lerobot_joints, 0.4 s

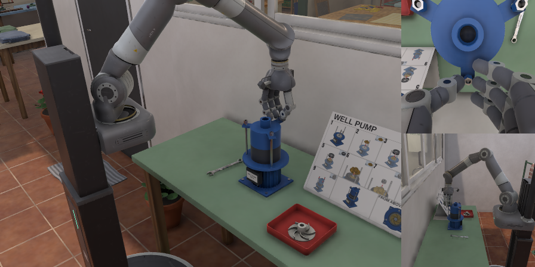R joints 36 33 18 97 -28 61 -125, 586 -223 263, 0 0 -100, -7 100 0, 11, tips 0 -18 176, 30 15 177, 0 16 179, -30 16 178. Torso joints 840. Camera -330 -1245 891, 44 78 -45, 85 -53 -8
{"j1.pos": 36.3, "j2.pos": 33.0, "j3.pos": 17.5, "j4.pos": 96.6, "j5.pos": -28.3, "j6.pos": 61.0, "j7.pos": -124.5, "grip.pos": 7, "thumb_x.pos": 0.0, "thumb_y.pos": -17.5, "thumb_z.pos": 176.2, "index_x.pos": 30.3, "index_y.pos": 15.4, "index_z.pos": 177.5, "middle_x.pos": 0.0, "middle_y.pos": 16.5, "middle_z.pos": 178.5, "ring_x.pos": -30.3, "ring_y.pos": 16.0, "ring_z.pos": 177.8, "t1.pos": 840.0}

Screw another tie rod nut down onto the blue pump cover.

{"j1.pos": 28.4, "j2.pos": 31.9, "j3.pos": 7.2, "j4.pos": 96.8, "j5.pos": -21.1, "j6.pos": 60.2, "j7.pos": -81.5, "grip.pos": 0, "thumb_x.pos": 0.0, "thumb_y.pos": -8.5, "thumb_z.pos": 172.2, "index_x.pos": 30.3, "index_y.pos": 12.4, "index_z.pos": 176.5, "middle_x.pos": 0.0, "middle_y.pos": 11.5, "middle_z.pos": 176.5, "ring_x.pos": -30.3, "ring_y.pos": 11.7, "ring_z.pos": 176.1, "t1.pos": 840.0}
